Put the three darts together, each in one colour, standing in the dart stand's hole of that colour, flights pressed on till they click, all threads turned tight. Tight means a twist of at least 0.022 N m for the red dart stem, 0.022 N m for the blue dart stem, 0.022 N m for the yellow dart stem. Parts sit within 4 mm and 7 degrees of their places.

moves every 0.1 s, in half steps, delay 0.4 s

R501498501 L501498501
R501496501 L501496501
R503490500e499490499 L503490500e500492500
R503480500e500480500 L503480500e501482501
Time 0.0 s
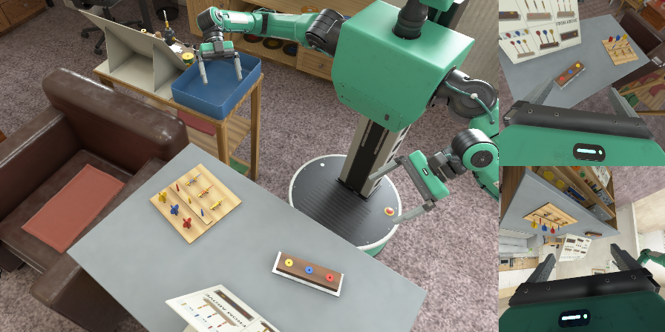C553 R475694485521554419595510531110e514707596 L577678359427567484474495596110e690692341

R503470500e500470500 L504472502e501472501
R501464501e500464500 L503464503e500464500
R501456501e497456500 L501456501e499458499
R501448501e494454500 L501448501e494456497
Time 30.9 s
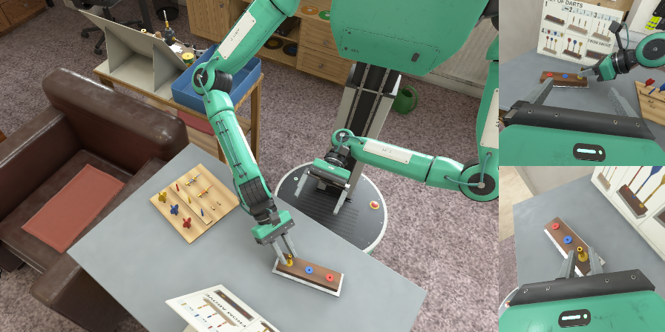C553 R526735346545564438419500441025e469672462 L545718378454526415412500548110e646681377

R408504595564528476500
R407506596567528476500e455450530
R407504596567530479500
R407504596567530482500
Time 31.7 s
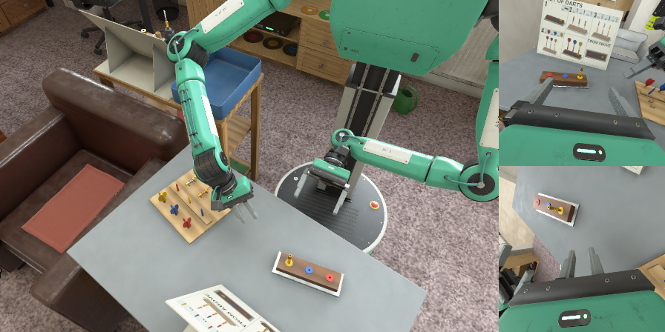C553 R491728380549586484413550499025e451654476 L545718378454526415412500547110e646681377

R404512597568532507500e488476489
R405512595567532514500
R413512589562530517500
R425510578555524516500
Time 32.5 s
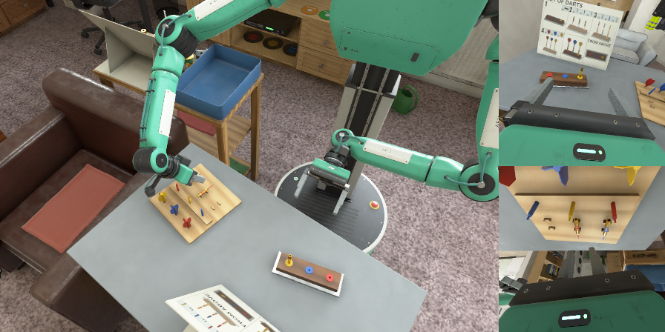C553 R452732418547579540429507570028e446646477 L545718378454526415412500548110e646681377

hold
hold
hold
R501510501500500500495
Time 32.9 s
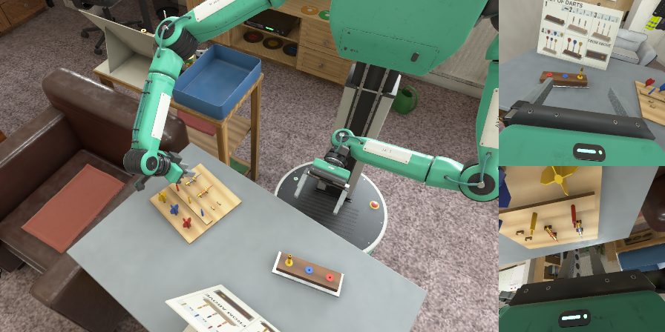C553 R449733421546577544431500572028e446646475 L545718378454526415412500547110e646681377

R502524504
R502538504
R503544503
R503540503
R503530503
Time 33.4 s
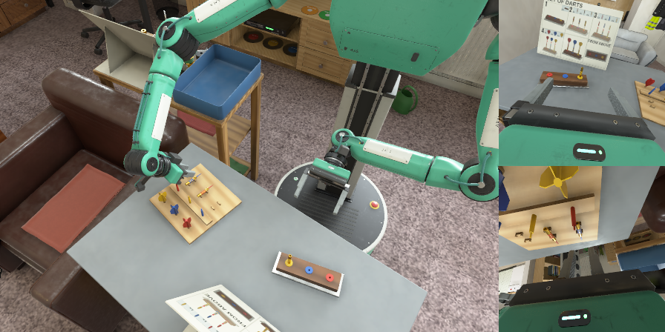C553 R449735421546577544431500572023e447647474 L545718378454526415412500547110e646681377

R501520501
R501516501
R501508501
hold
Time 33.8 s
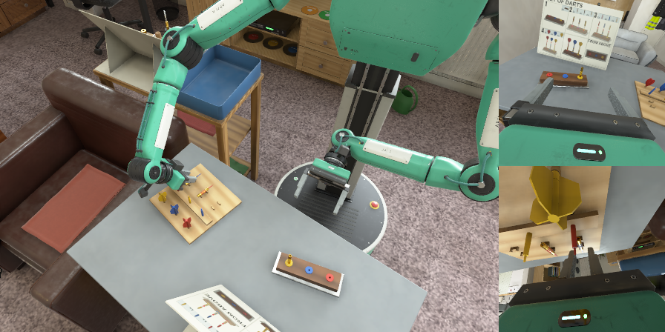C553 R448744422547576545431500572023e450651471 L545718378454526415412500547110e646681377

hold
R503498500500500500476
hold
hold
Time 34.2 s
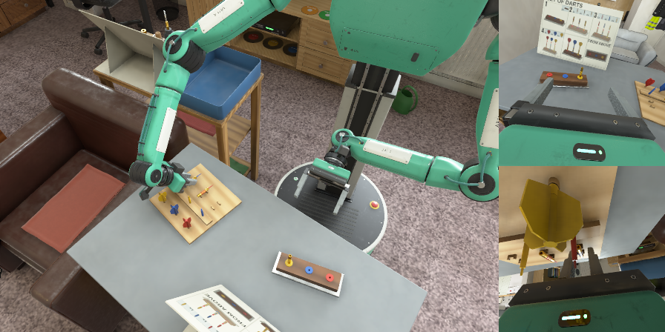C553 R448747422546577544431500572023e451653470 L545718378454526415412500548110e646681377

hold
hold
hold
R503480503
R504460501
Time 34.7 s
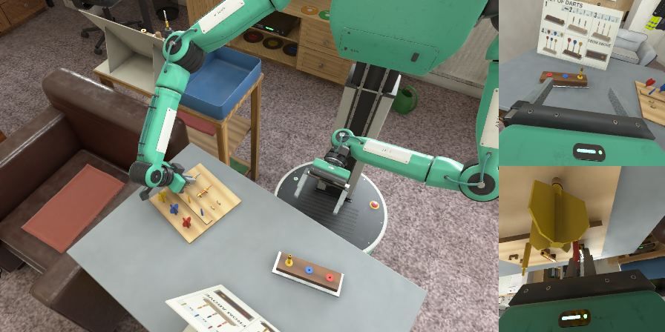C553 R448747422546577545431500572007e451653470 L545718378454526415412500547110e646681377

R507432495497498500500e476464521
R518412486491496498500e472456529
R545414465475490492500e478464528
R570430442461482487500
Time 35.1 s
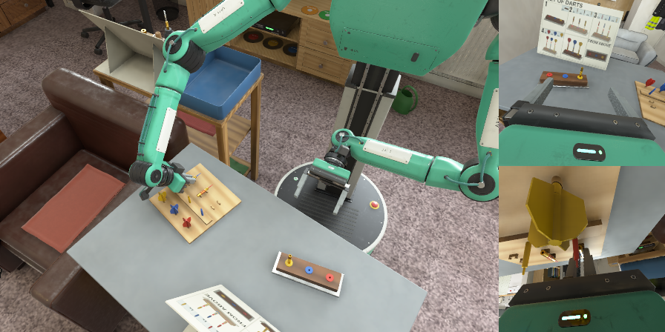C553 R449743422546577545431500572007e449651472 L545718378454526415412500548110e646681377

R586448427452476484500
R594460421448476486500
R598470416448474489500
R598478416447474493500
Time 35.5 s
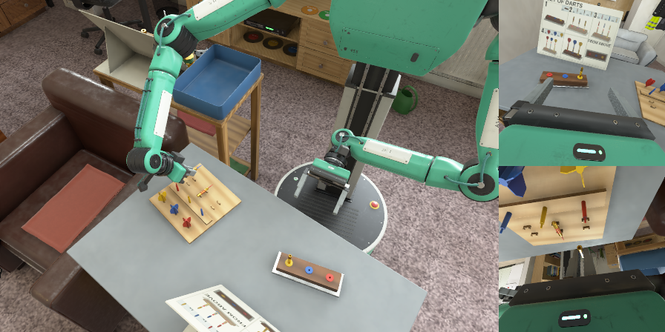C553 R457726414547581535425515565007e444643479 L545718378454526415412500547110e646681377

R600484415445474496500e512522484
R600488415445474499500e514524478
R598492413445472502500
R598496413445472505500
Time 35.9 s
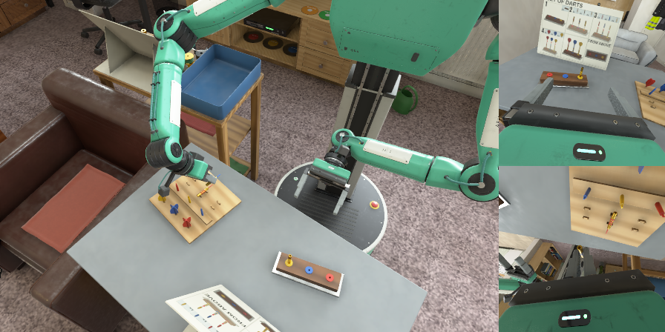C553 R475720398549586515418539542007e446645479 L545718378454526415412500547110e646681377

R598502416445474508500
R598504416444474509500
R597510415444476512500
R598516416446476513500
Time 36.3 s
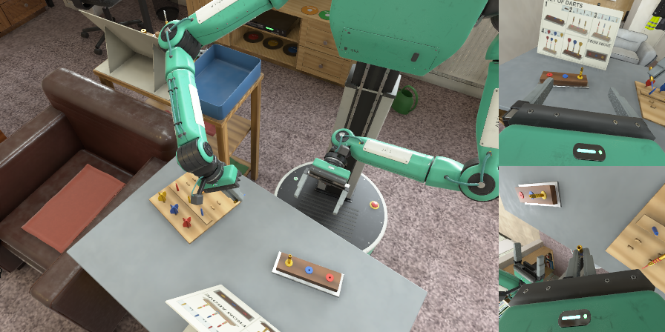C553 R496719380549587490413550505007e450652473 L545718378454526415412500547110e646681377

R597522418446476516500
R593528419444476518500e557548454
R582534428449480519500e557544457
R569532441457486518500
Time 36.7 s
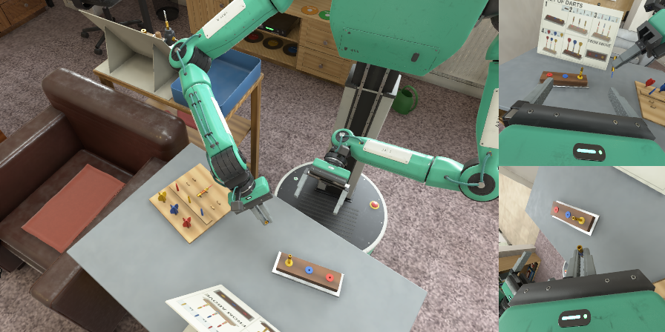C553 R516720362548581465413538470007e459662465 L545718378454526415412500547110e646681377

R550526459471490515500
R533516475481494510500
R515508489
hold
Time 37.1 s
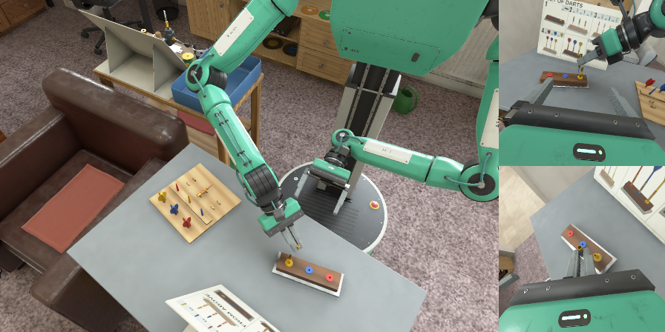C553 R535727345546569444417512446007e470672457 L545718378454526415412500547110e646681377

R501500501
hold
hold
hold
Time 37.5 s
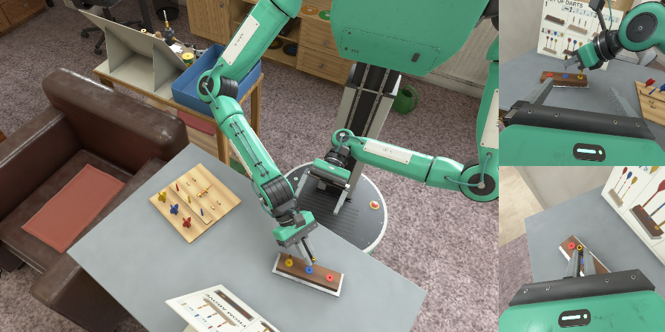C553 R540730340545564438419500442007e474674455 L545718378454526415412500547110e646681377

hold
R501508501
R501518501
R503518503
R501510501
R501508501
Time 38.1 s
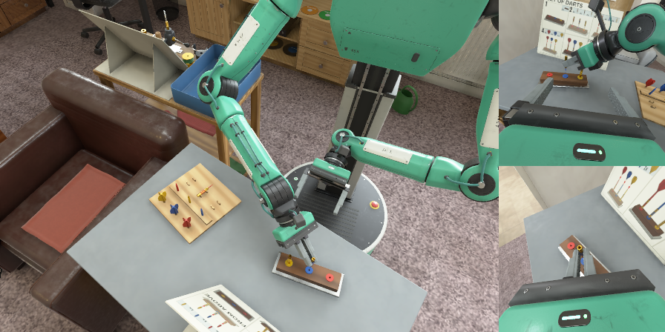C553 R540731340545564438419501442007e474674455 L545718378454526415412500547110e646681377

R501508501
hold
hold
hold
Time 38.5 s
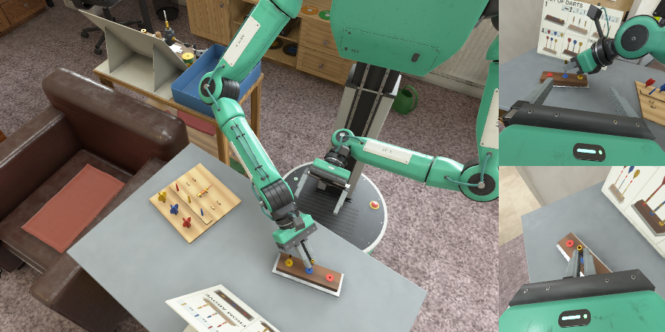C553 R540734340545564438419500442007e475675454 L545718378454526415412500547110e646681377

R501506501
R501514501
R501516501
R501514501
R501510501
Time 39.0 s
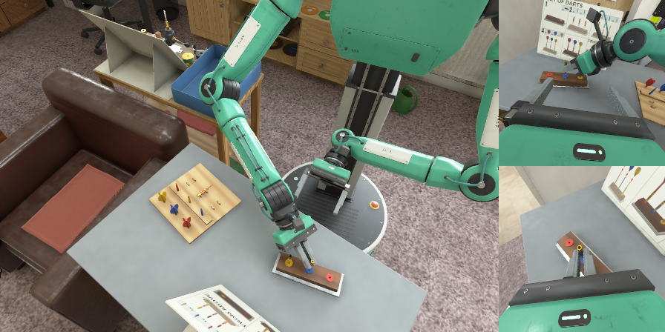C553 R540735340545564438419501442007e476675454 L545718378454526415412500547110e646681377

R501504501
hold
hold
hold
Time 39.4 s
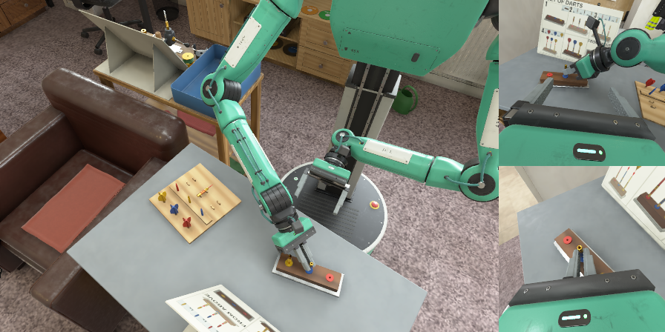C553 R540739340545564438419501442007e477676454 L545718378454526415412500547110e646681377

R501498501499500501518
hold
hold
hold
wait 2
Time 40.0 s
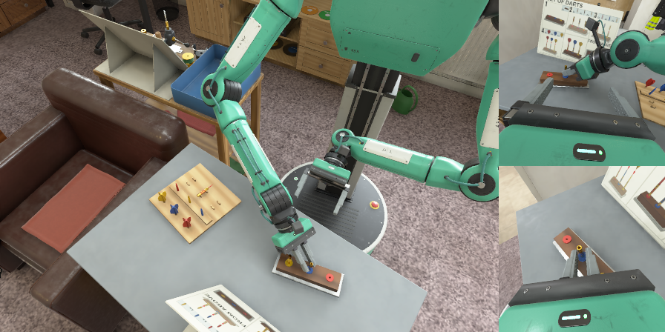C553 R540739340545564438419500442025e477676454 L545718378454526415412500547110e646681377

R503482503
R502460504501500499500
R488438513508504497500
R470430527519508493500
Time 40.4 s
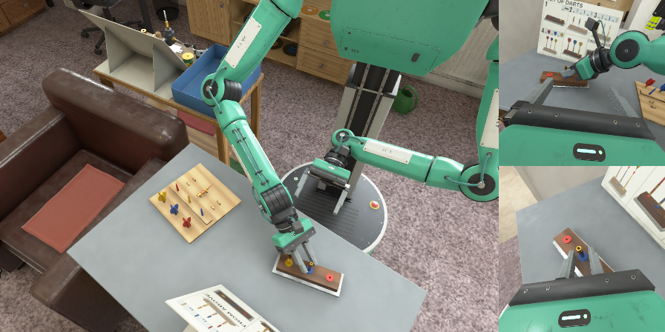C553 R540739340545564438419500442025e477676454 L545718378454526415412500547110e646681377

R441456555539516486500
R414488576557524481500
R402504587565528478500
R401504588567530476500
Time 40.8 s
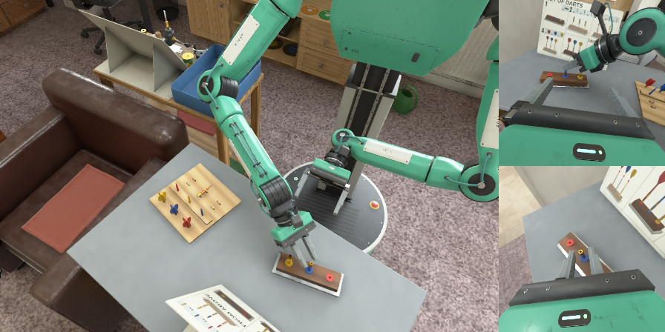C553 R537728343544568441417506445025e472673457 L545718378454526415412500548110e646681377

R402506590567530479500
R404506591566530483500
R404508591566532486500e466460518
R402508590567532490503
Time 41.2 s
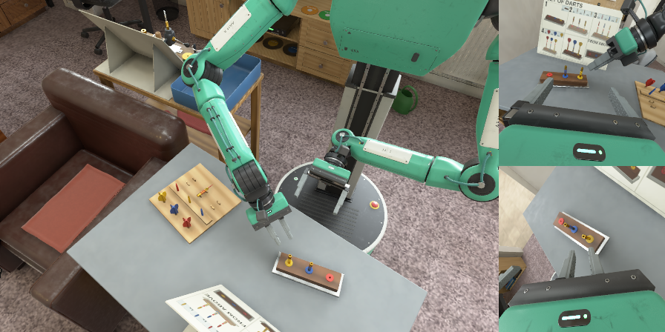C553 R514727362547583470412542478025e460664464 L545718378454526415412500548110e646681377

R399510590569532494500
R401512591569534497500
R401512591568534507500
R402512590567532514500
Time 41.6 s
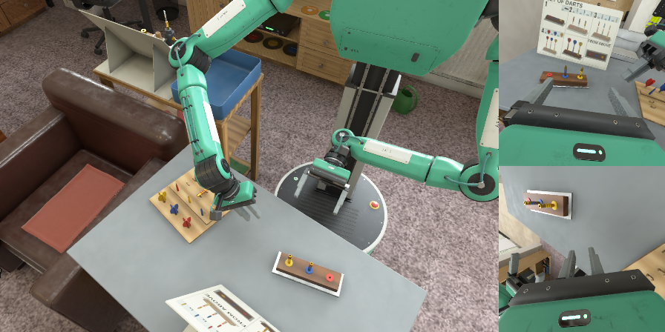C553 R495728379550586496415550516028e453656470 L545718378454526415412500548110e646681377

R409512582562528517500
R419510570554524518500
R444506552539516513500
R465504533525510508500
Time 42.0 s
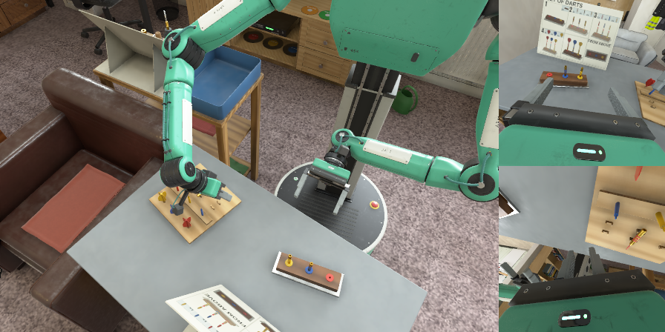C553 R474731398549583526423528557028e450651470 L545718378454526415412500547110e646681377

R485502516
hold
R502498504501500501500
R501498501
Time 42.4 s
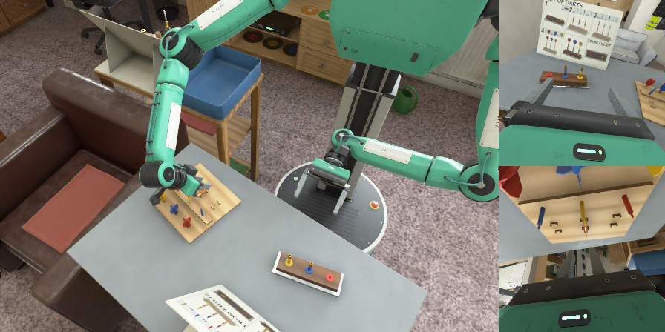C553 R460733410546577544431501572028e449650468 L545718378454526415412500547110e646681377

hold
hold
hold
R501510501500500500495e502500489
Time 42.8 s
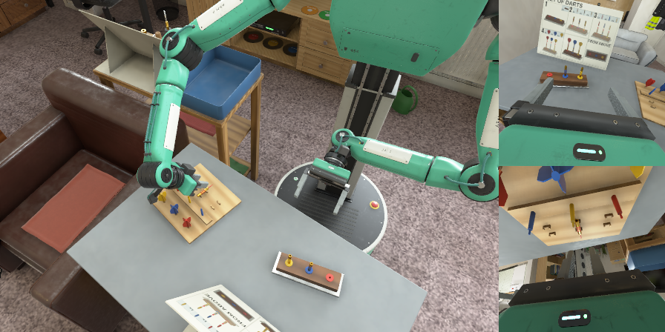C553 R460733410546577545431500572028e449650468 L545718378454526415412500547110e646681377

R501524501
R501536499
R503544500
R501540501
R501530501499500501500
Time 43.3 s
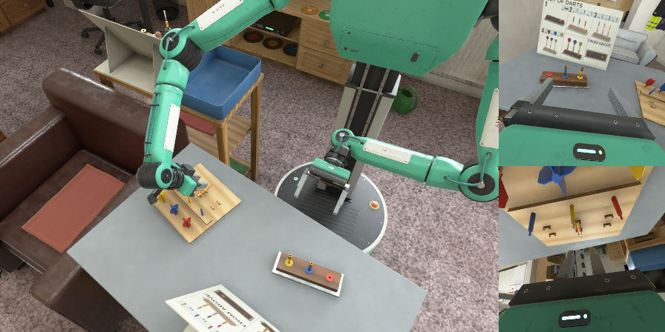C553 R460735410546576545431500572023e450650467 L545718378454526415412500547110e646682377

R501520501
R503516500
R503508500
hold
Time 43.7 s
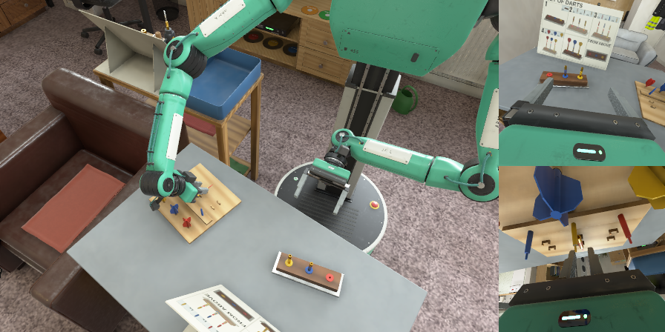C553 R459744410546576545431500572023e453655463 L545718378454526415412500547110e646682377

hold
R501496501500500500476
hold
hold
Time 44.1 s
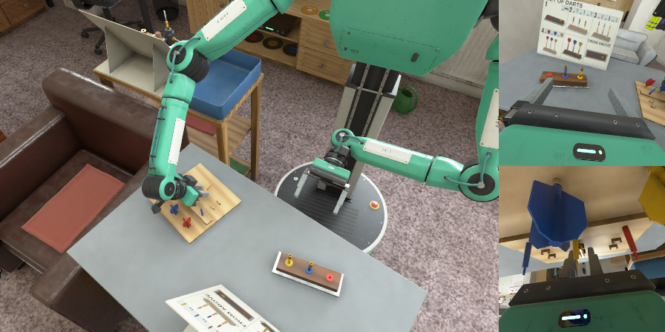C553 R459747410546577545431500572023e454656462 L545718378454526415412500547110e646682377

hold
hold
hold
R501480501
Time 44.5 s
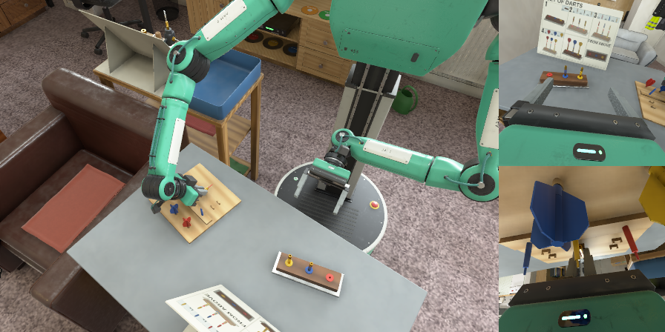C553 R459746410546576545431500572007e454656462 L545718378454526415412500547110e646682377

R503458500
R506426500497500500500
R515402495494496498500
R535394475481492494500e471458530
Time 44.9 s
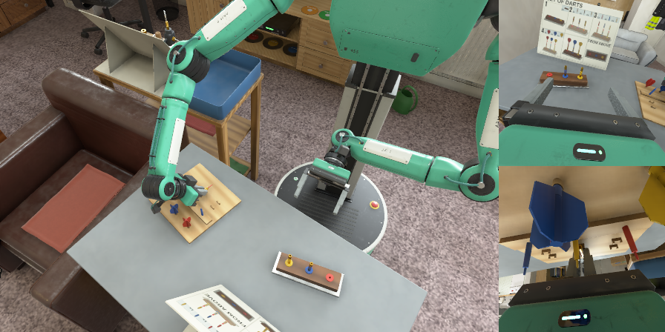C553 R459745410546577545431500572007e454655463 L545718378454526415412500548110e646682377

R560400457470486489500e479466521
R583418440457480486500e489482512
R596436428449476485500
R603452423447474488500
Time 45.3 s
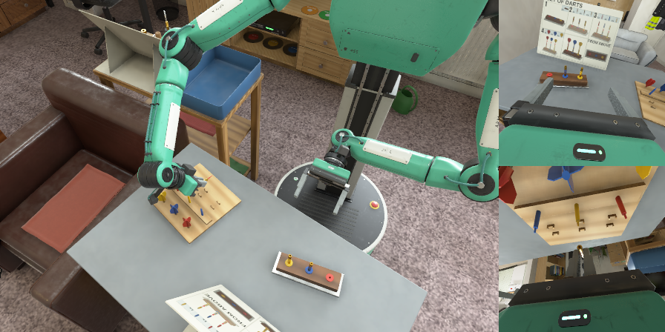C553 R463727407546579540429506570007e447647470 L545718378454526415412500548110e646682377

R606464420444472491500
R607476418444472493500
R608484417443472498500
R608492417443472501500e526534464
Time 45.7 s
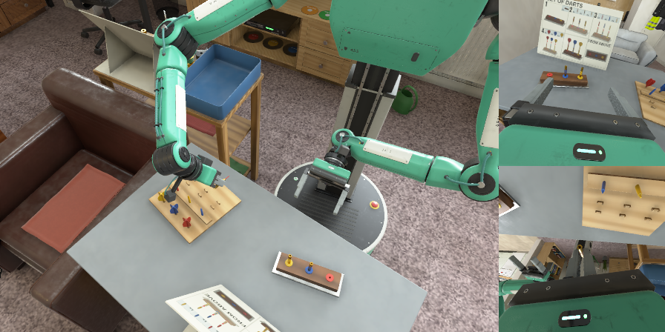C553 R484712390549586517419537545007e446646472 L545718378454526415412500547110e646681377

R608498417444474503500e531536458
R610506415444474506500e538542457
R608514417444474509500
R607524418444474512500
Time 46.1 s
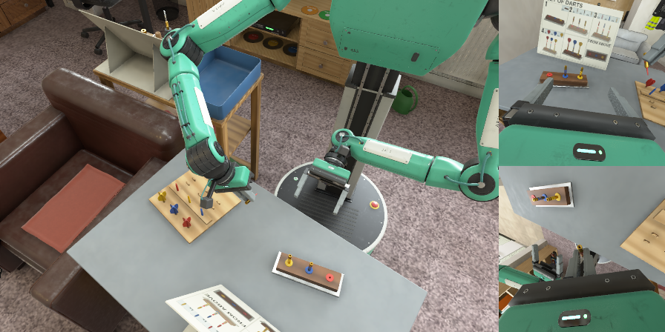C553 R507709372549587491414550508007e451652466 L545718378454526415412500548110e646681377

R604532419443474513500
R600544423442474518500
R595552426443478519500
R584556435447480520500
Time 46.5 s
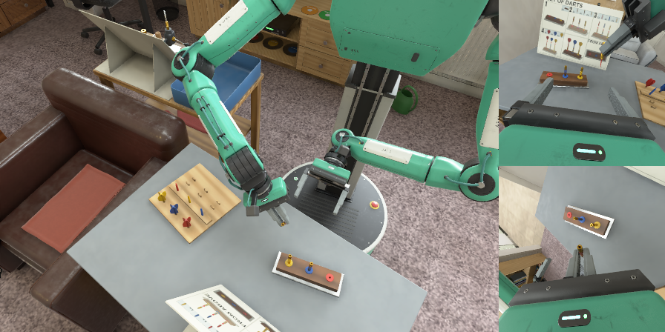C553 R530713354548581466413540471007e460661457 L545718378454526415412500547110e646681377

R572554446456484520500
R550544464468488515500
R530530478478494510500
R512516492
